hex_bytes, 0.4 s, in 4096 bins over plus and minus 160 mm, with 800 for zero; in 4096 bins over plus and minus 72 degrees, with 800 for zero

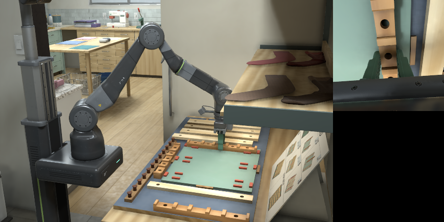R 220 644 1524, 0 100 0, 30 0 95, 27. Base. Camera 685, -1 30 95, 100 2 0

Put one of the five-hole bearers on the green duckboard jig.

7FC7F78048038077FF9E4800800800
